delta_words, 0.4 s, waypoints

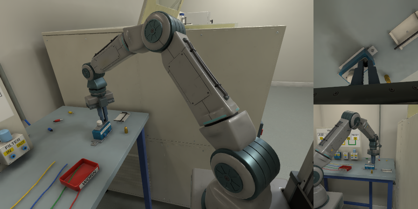R -263 383 659, 0 100 0, 77 0 64, 9. Base. Camera 453, -2 44 90, 100 5 0

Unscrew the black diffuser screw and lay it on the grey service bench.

R down 1 tipaway 0 open 15 B500500500
